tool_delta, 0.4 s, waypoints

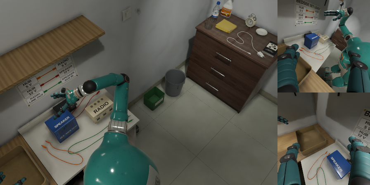R -470 1103 744, -87 43 -25, -27 1 96, 126, tips 0 -75 146, 12 74 147, -12 74 147. L -605 1143 359, 35 30 89, 91 -33 -24, 126, tips 0 75 145, 12 -74 147, -12 -74 147. Base. Camera 1553, 0 80 61, 100 0 0

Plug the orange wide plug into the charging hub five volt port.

R365585520539472480500 L500500500
